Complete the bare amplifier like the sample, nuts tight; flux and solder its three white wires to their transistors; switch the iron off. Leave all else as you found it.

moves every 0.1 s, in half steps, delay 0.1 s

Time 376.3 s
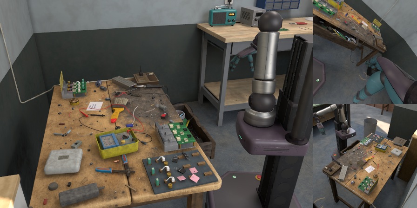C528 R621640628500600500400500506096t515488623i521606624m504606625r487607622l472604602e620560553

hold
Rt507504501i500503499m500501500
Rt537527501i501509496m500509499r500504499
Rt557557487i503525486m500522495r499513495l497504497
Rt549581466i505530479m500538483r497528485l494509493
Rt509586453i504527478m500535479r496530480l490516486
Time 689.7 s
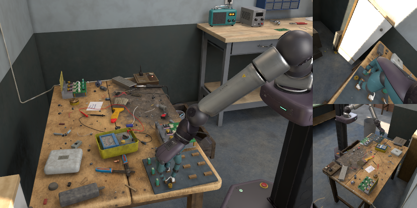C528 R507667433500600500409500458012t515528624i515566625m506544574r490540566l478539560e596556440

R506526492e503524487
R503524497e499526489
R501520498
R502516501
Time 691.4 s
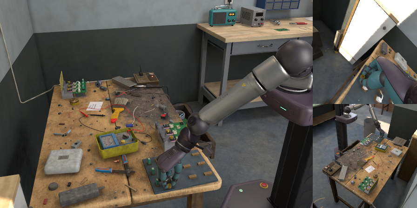C528 R508673431500600500409500458002t515535625i516561627m506544574r490540566l478539560e595561437

Rt501512495i502487495m500500497r500500497
Rm500500497r500500497l501501497
Ri502489496m500500497r500500497
Rm500500497r500500497l501500498
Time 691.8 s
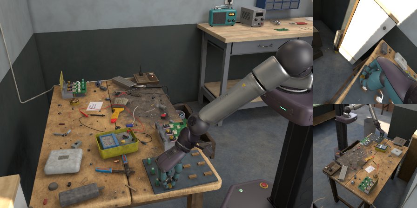C528 R508673431500600500409500458001t515535624i516559626m506544571r490540563l479539557e595561437

Rm500500497r500500497l500500498
hold
Rm500500497r500500497l500500498
hold
Rm500500497r500501497l500501498
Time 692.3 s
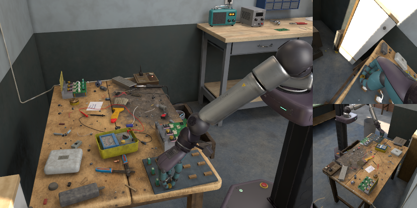C528 R508673431500600500409500458001t515536624i516559626m506544567r491540559l479540554e595561437

hold
R500494503m500500497l500501499
R500484503m500501498r499501499l500501499
R502470504
R502452507500498500500
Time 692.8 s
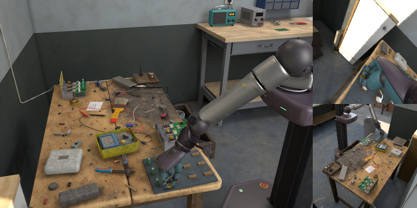C528 R508672431500600500409500458001t515536624i516559626m507544563r490541557l478541552e595561438

R503434515500494500500r500502499
R501424533500484500500e505446525
R500422555500474500500
R500428584500462500500
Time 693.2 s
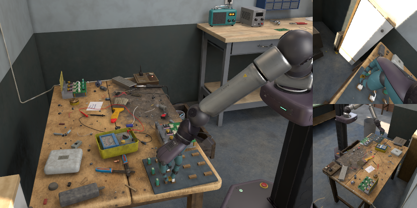C528 R508664433500600500411500455002t515536624i516560626m507545563r490543556l478541551e596553440

R499442607500450500500
R497454626500440500500
R499464636500434500500e425486570
R499472643500432500500e418498575
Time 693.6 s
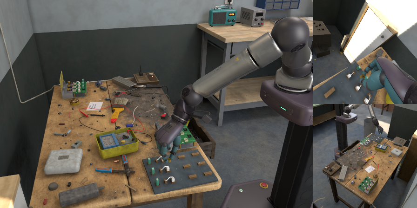C528 R507654449500600501426500432002t515536624i516560626m507545563r490543556l478541551e588546451

R500478645498430499500e413510578
R499486646498430499500
R499494646498430499500
R500502648498430499500
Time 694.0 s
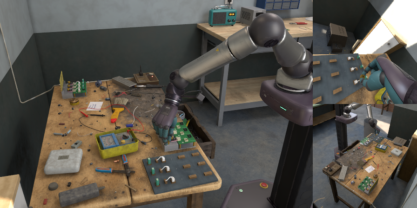C528 R507651471500600501456500410002t515536624i516560626m507545563r490543556l478541551e575548463

R499508646498430499500
R499514646498430499500
R499520643500430500500
R500526639500434500500
